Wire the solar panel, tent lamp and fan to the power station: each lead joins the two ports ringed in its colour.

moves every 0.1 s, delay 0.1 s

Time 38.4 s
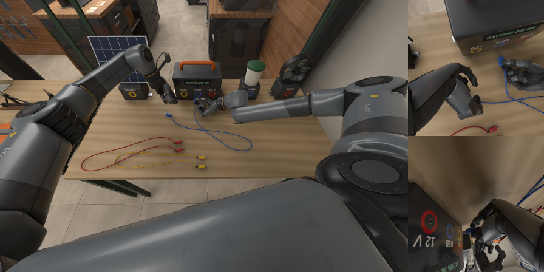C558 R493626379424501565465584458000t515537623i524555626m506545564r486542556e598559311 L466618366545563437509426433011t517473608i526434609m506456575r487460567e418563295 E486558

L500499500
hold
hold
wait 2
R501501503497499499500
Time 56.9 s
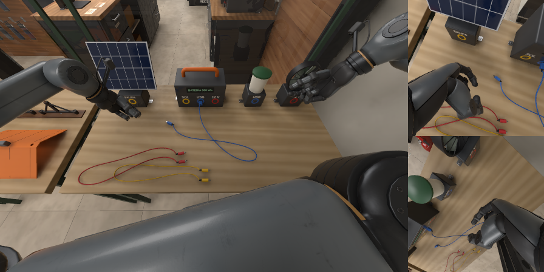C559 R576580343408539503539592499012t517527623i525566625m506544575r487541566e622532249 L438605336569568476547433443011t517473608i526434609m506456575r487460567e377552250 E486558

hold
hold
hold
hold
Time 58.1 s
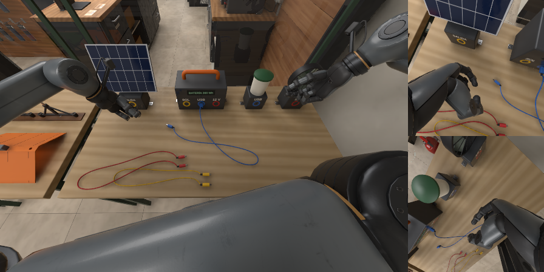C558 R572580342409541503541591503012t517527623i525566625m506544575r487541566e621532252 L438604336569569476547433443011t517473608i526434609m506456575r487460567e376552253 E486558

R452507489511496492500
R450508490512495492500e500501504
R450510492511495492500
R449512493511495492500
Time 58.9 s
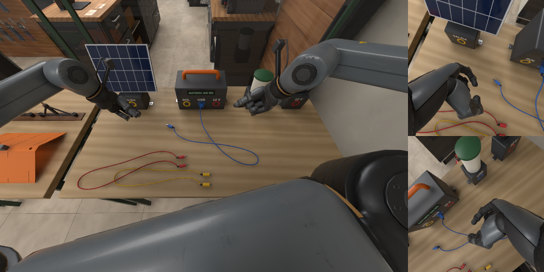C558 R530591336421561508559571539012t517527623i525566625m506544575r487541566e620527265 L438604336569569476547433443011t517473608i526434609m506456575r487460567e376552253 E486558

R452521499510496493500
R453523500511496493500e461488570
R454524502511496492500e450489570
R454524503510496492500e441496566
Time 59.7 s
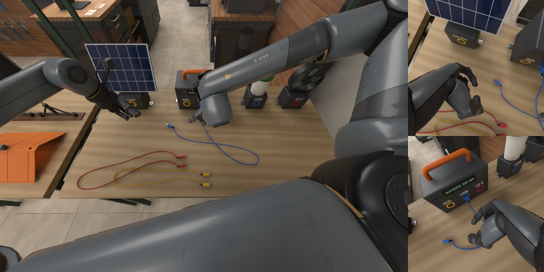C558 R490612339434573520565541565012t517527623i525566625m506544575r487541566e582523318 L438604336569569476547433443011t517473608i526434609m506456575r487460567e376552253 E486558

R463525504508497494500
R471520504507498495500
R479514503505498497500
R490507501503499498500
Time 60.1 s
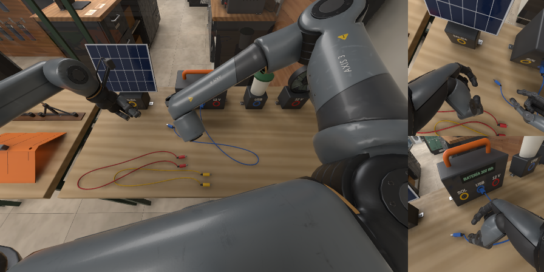C558 R475622341439575526564527572012t517527623i525566625m506544575r487541566e558531328 L438604336569569476547433443011t517473608i526434609m506456575r487460567e376552253 E486558

R498502500
hold
R501500500
hold
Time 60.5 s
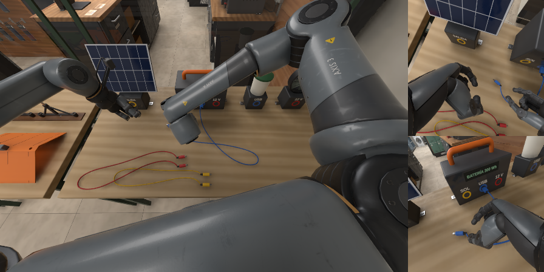C558 R473623341440576527564525572012t517527623i525566625m506544575r487541566e553533329 L438604336569569476547433443011t517473608i526434609m506456575r487460567e376552253 E486558

hold
R490507506
R480514512
R479518512499500501500
R484517510
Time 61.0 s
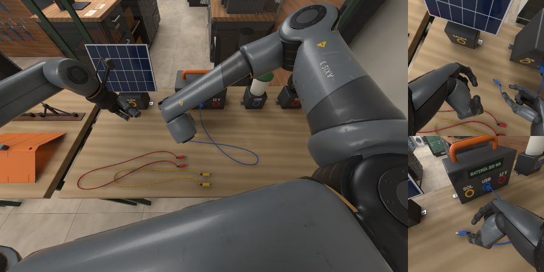C558 R469627344440576527564525572012t517527623i525566625m506544575r487541566e549536329 L438604336569569476547433443011t517473608i526434609m506456575r487460567e376552253 E486558

R491515505
R497512501
R500509500
R501508500
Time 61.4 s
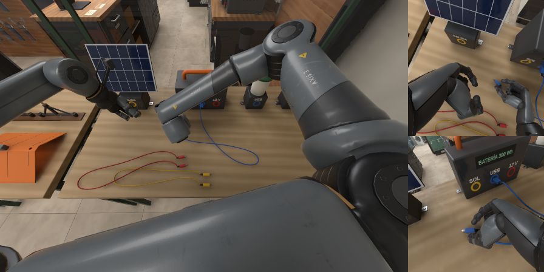C558 R464633347440575526564526572012t517527623i525566625m506544575r487541566e545541329 L438604336569569476547433443011t517473608i526434609m506456575r487460567e376552253 E486558

hold
hold
hold
R498501499t500504500i500497500
R497499499
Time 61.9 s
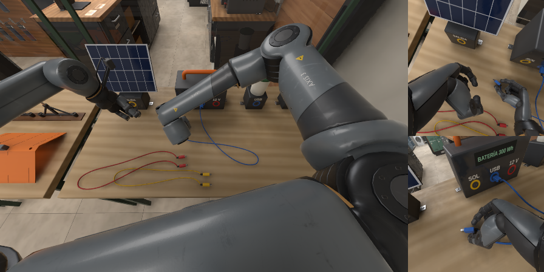C558 R465635347440575527564526572011t517527623i525565624m506544575r487541566e545542330 L438604336569569476547433443011t517473608i526434609m506456575r487460567e376552253 E486558

Ri500496500
Rt500504500i500496500
Rt500504500
Ri500496500
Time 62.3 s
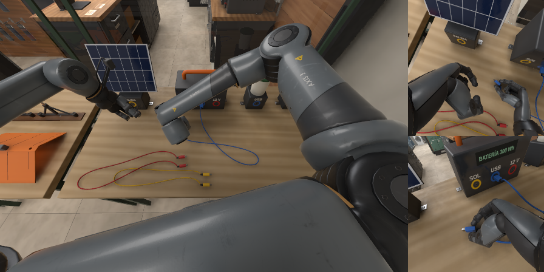C558 R464635347440575526564526572005t517531623i525561625m506544575r487541566e544542329 L438604336569569476547433443011t517473608i526434609m506456575r487460567e376552253 E486558

Rt500504500i500496500
Rt500504500i500496500
Rt499500500i500499500
Rt500503499i500496499m500500499
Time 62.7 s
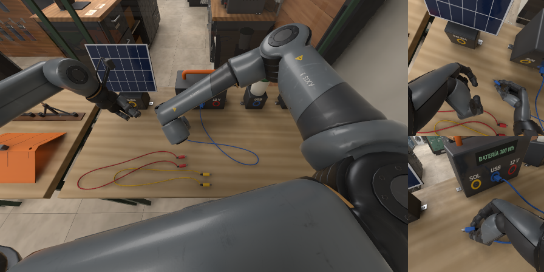C558 R464635347440575526564526572000t517535624i524558625m506544575r487541566e544542329 L438604336569569476547433443011t517473608i526434609m506456575r487460567e376552253 E486558

R500497500t500507498i499493497m500500497r500500497
R500493500t501509497i499492496
R500488500t501510497i499491497m500500497
R500484500t502509497m500500497r500500497
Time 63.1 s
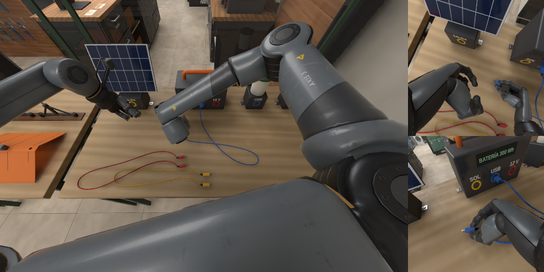C558 R464633347440575526564526572000t516535623i524556624m506544572r487541564e545541329 L438604336569569476547433443011t517473608i526434609m506456575r487460567e376552253 E486558

R500479500t502508498m500500497
R501475499m500500497r500500497
R501474500m500500497r500500497
R500478500
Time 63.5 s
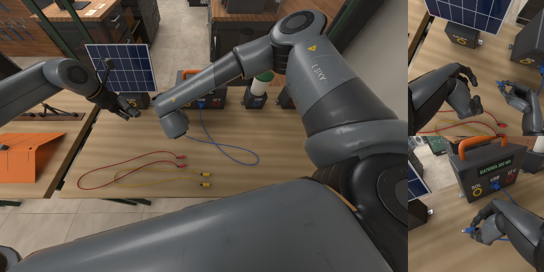C558 R464625347440575526564526572000t516536623i524556625m506544569r487541561e547536329 L438604336569569476547433443011t517473608i526434609m506456575r487460567e376552253 E486558

R500487500t503508498m500500497r500501497
hold
hold
Rm500501498r500501499
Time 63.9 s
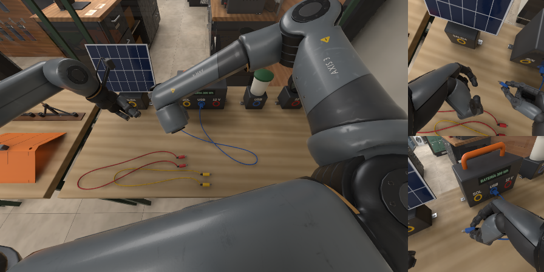C558 R464618347440575526564526572000t516536623i524556625m506544566r487541558e549532329 L438604336569569476547433443011t517473608i526434609m506456575r487460567e376552253 E486558

R501500500t503511497i499489496 L502500500
R510499499498502503500t504517494i499483492 L509500499500499500500
R520498498495505507500t504520493i499480491e527496499 L518500499501498500500
R529496498492507511500t504520492i498479490e538495496 L526500500501498500500
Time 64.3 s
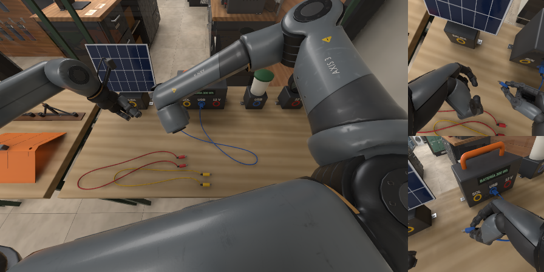C558 R466618346439575526564528571000t516536623i524556625m506545564r486542557e552532329 L439604336569568476547433443011t517473608i526434609m506456575r487460567e377552254 E486558

R534496497490508513500 L532500499501497500500
R536497497490508513500 L535501499502496500500
R535497498490508513500 L535502500502497500500
R534497498490509513500 L535502500502497500500
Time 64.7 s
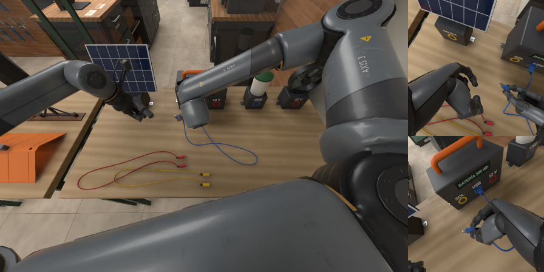C558 R479617345429566524565549558000t515537623i524556625m506545564r486542557e570531325 L452605336570569481550434444011t517473608i526434609m506456575r487460567e378554258 E486558

R534497498490509513500 L535502500501496500500
R535498499490508513500 L535502501501496500500
R535500500490508513500 L536502502502496500500
R535500500491509512500 L535503502502497500500
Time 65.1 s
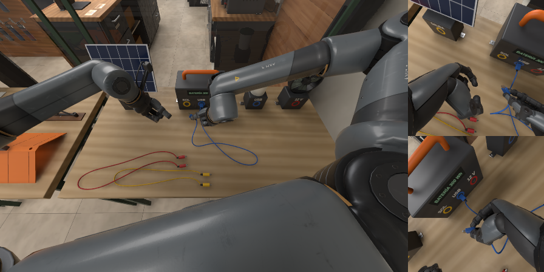C558 R494615344420554526560569541000t515537623i524556625m506545564r486542557e592531315 L468606337571569486553435445011t517473608i526434609m506456575r487460567e383556267 E486558

R534501501490508512500 L535505503502497500500
R534502502490508513500 L535505504502496500500
R534503503490508513500t506520493 L534505504501496500500
R534503503490508513500 L534505505501497500500
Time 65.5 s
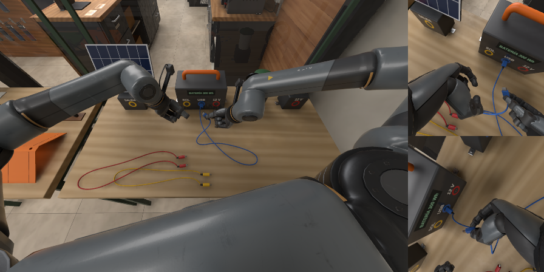C558 R509615345414542530549585521000t515537623i524556625m506545564r486542557e607531300 L483608338571570492556437446011t517473608i526434609m506456575r487460567e391558277 E486558

R534504504491509513500 L534506506502497500500
R532505506491509512500 L532507506502496500500
R530505506491508512500 L530507506502497500500
R529505507492507512500 L528506507502497500500
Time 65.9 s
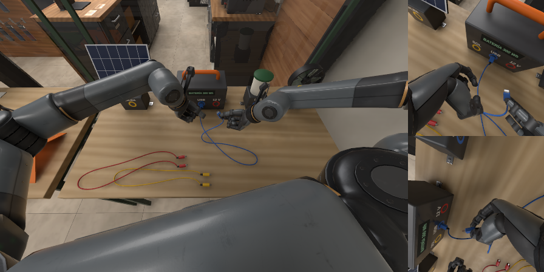C558 R524617347412528537531595500000t516537623i524556625m506545564r486542557e616531284 L500611341572570498559438448011t517473608i526434609m506456575r487460567e403561288 E486558

R528506507493507511500 L527506507501497500500
R528506507493507511500 L527507507501497500500
R530507508491508512500 L529508508502497500500
R532509509490509513500 L531509509502497500500
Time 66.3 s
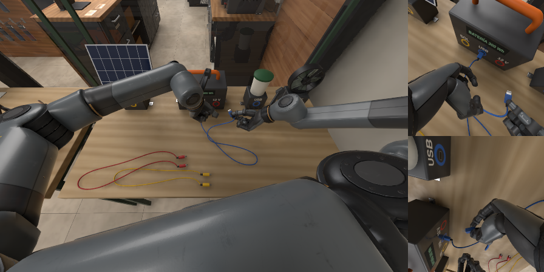C558 R536619350412519543516598488000t516537623i524556625m506545564r486542557e618531278 L511613344572570501561439450011t517473608i526434609m506456575r487460567e412562293 E486558

R532509511491509513500 L532509510502497500500
R533509512491509513500 L533510511502496499500
R533509512491509513500t507520492 L532510510502496499500
R532510512491509513500 L529509509501497500500
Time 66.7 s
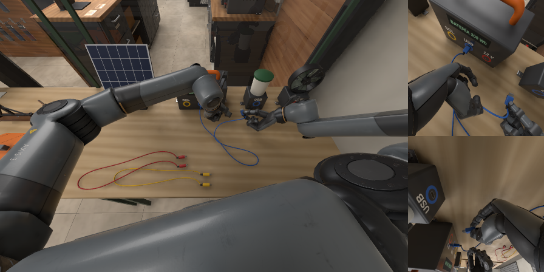C558 R550622355415509552494596473000t516537623i524556625m506545564r486542557e619532277 L525618349572569506563440451011t517473608i526434609m506456575r487460567e425564298 E486558

R529510512491509513500 L525508509501497500500
R527509511491508511500 L521507508501498500500
R521507508493506509500 L517505506501498500500
R515505505496504506500 L511503503
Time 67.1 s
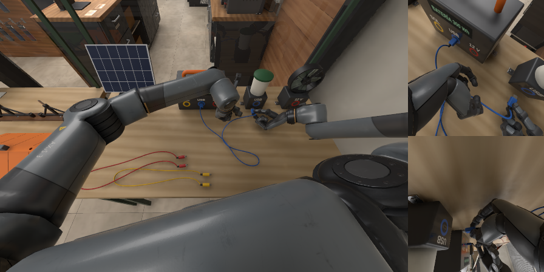C558 R564626360422502562472588463000t517537623i524556625m506545564r486542557e619536280 L536622353571569510565440453011t517473608i526434609m506456575r487460567e438565300 E486558

R507502502498502503500 L505502501
L501500500501500500500
hold
R499500500
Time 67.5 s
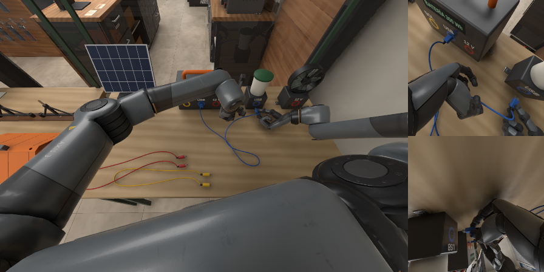C558 R568628362424500565465585460000t517537623i524556625m506545564r486542557e619537281 L539623354571569512565441453011t517473608i526434609m506456575r487460567e442565300 E486558

hold
hold
R503498506499500498500
R505496512498500496500
R503496513498500497500
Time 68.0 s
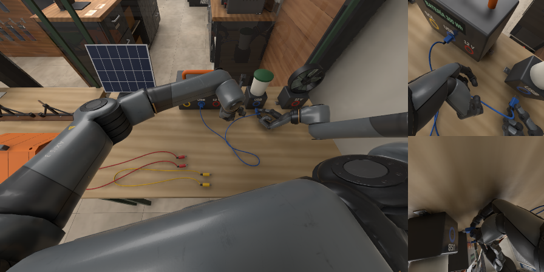C558 R569627363424501565467585460000t517537623i524556625m506545564r486542557e619538282 L539622354571569512565441453011t517473608i526434609m506456575r487460567e442565300 E486558

R501498510
R500500505
R500499502
hold
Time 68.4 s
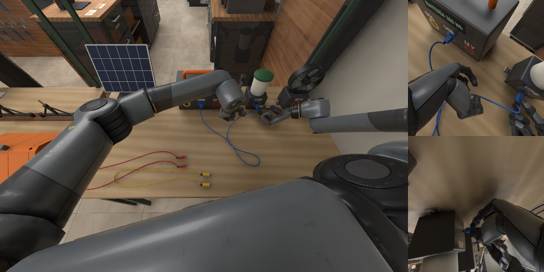C558 R570627367424505565469585458000t517537623i524556625m506545564r486542557e618538283 L539622354571569512565441453011t517473608i526434609m506456575r487460567e442565300 E486558

hold
hold
R500500500502499497500
R500500500503499495500
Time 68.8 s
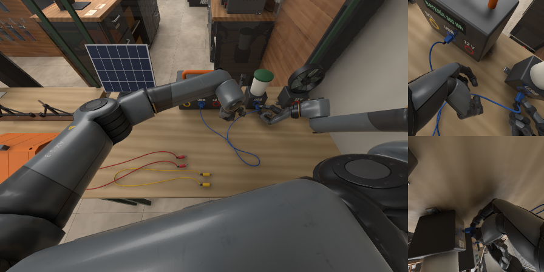C558 R569627367424505565469586458000t517537623i524556625m506545564r486542557e618538283 L539622354571569512565441453011t517473608i526434609m506456575r487460567e442565300 E486558

R500499501
R500499502
R500500503499500501500
R500500504498500502500
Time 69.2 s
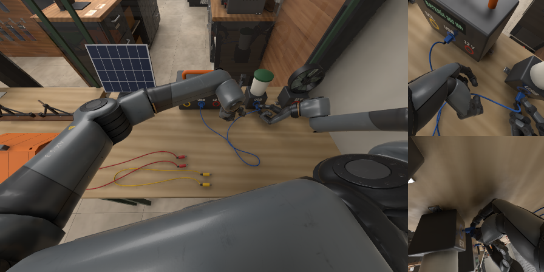C558 R570627368424506565473587460000t517537623i524556625m506545564r486542557e618538283 L539622354571569512565441453011t517473608i526434609m506456575r487460567e442565300 E486558

R500499504497500502500e497499506
R499498504497500502500
R499498504498500502500
R499499504498500502500
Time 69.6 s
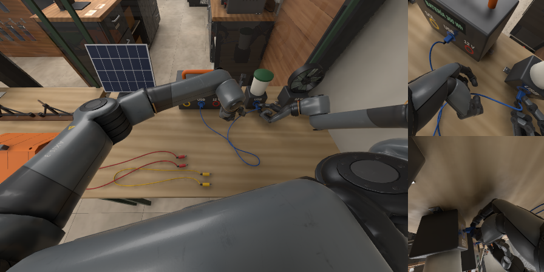C558 R570626369424506564470585456000t516537623i524556625m506545564r486542557e617538285 L539622354571569512565441453011t517473608i526434609m506456575r487460567e442565301 E486558

R499500504
hold
hold
R500500504504500498500t508523490i498475487
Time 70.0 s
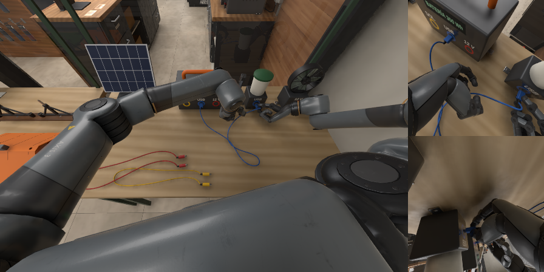C558 R569626369423506564469584455000t516537623i524556625m506545564r486542557e617538286 L539622354571569512565441453011t517473608i526434609m506456575r487460567e442565301 E486558

R500501504506500496500t509527488i498472484
R500501505i498471484
R499500507
R499499509498501501500t509527487
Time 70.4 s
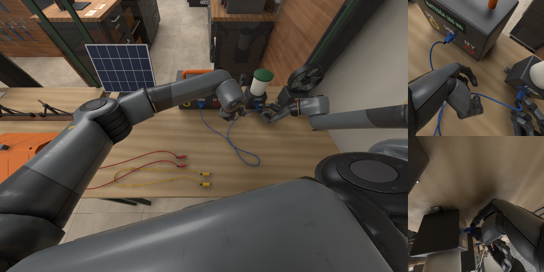C558 R570626370423506564472587459000t516538623i524556625m506545564r486542557e617538286 L539622354571569512565441453011t517473608i526434609m506456575r487460567e442565301 E486558

R498498510497501502500
R498499511
R498499511499500501500
hold
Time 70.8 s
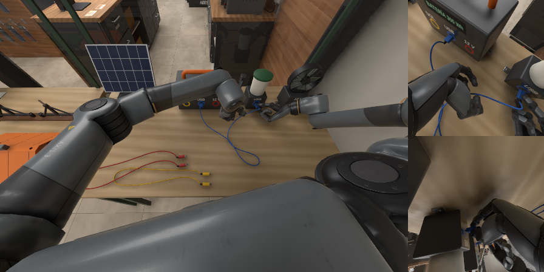C558 R570626371423506564471585456000t515539622i524557625m506545564r486542557e617539287 L539622355571569512565441453011t517473608i526434609m506456575r487460567e442565301 E486558

R496498510
Rt505525488i498471484 L499501502
hold
hold
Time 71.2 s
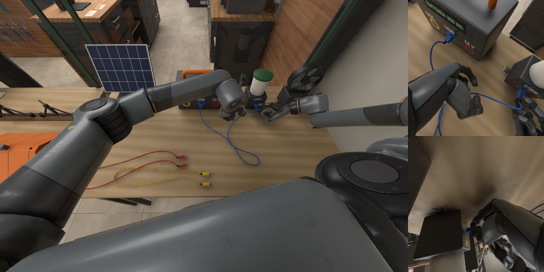C558 R570626371423507564470584455000t513541621i524557625m506545564r486542557e616539288 L539622355571569512565441453011t517473608i526434609m506456575r487460567e442565301 E486558

R496498508t508524489i497470483
Rt510523490
R495497507
R494496508
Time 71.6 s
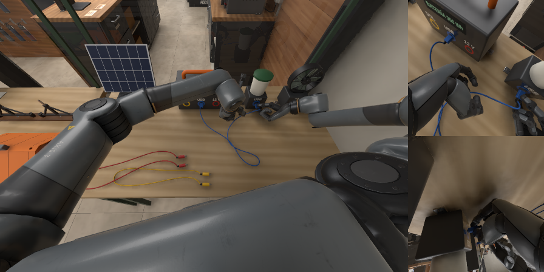C558 R570627372423507564470584455000t511542621i524557625m506545564r486542557e616539288 L539622354571569512565441453011t517473608i526434609m506456575r487460567e441565301 E486558

R494496509
hold
hold
R496498506
R498499503
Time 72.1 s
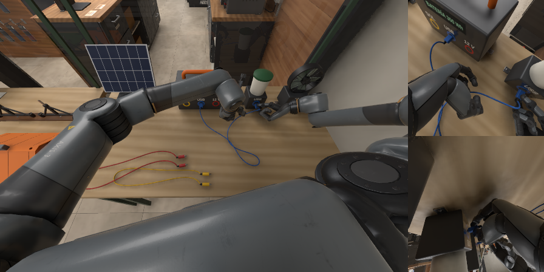C558 R570627372423507564470584455000t511543621i524557625m506545564r486542557e616539288 L539622354571569512566441453011t517473608i526434609m506456575r487460567e441565301 E486558

R499499502t511522490
R499500501
R499500501
hold
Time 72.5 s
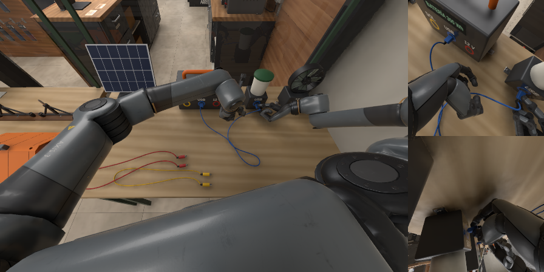C558 R570627371423506564470585456000t512542621i524557625m506545564r486542557e617539287 L539622354571569512565441453011t517473608i526434609m506456575r487460567e442565300 E486558

R499500501 L500501500
Rt512523489i498469482
Rt509518493i498475488 L500500500
Rt503506498i499491497
Rt499500500i500501500
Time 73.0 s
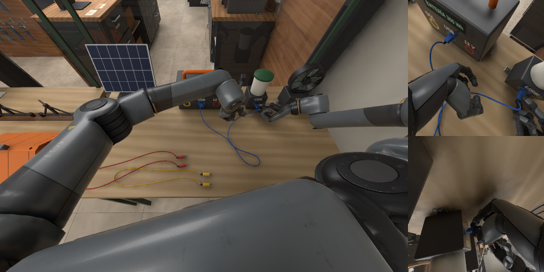C558 R570627371423506564470585456000t512541621i524557625m506545564r486542557e617539287 L539622354571569512565441453011t517473608i526434609m506456575r487460567e442565300 E486558

Rt500499500i500501500
R499500502t500498500i500502500 L499500501
Rt501498500i500502500
Rt502494500i501505499m500500502r500499501
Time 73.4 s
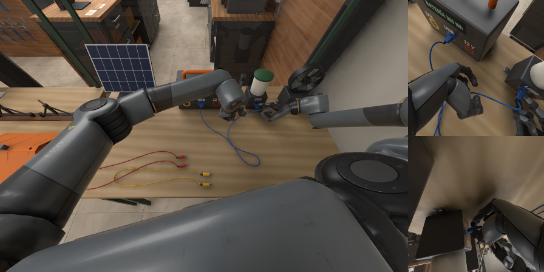C558 R570627371423506564470585456000t511539622i525560625m506545564r486542557e617539287 L539622354571569512565441453011t517473608i526434609m506456575r487460567e442565300 E486558

Rt504490501m500499505r500499505
Rt505490502m500498507r500498506
Rt503494501i500501500m500499508r500498506
Rt502498501r500499505
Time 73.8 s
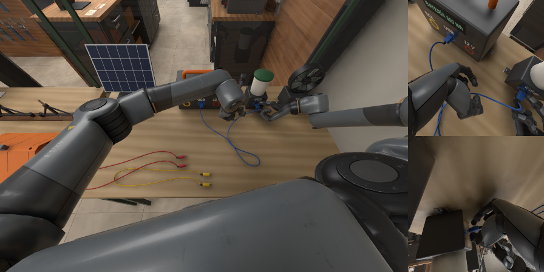C558 R570627371423506564470585456008t515530623i525564624m506544569r487541562e617539287 L539622354571569512565441453011t517473608i526434609m506456575r487460567e442565300 E486558

Rm500500504
R500500499m500500502
R500500498r500500501
R500499497r500500501
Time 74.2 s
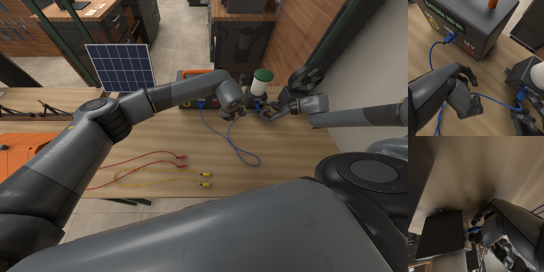C558 R570627371423506564470585456008t517529623i525564625m506543574r487540566e617539287 L539622354571569512565441453011t517473608i526434609m506456575r487460567e442565300 E486558

R499499495498501499500
R498499494496501497500
R498498493495500496500
R498498492495500496500
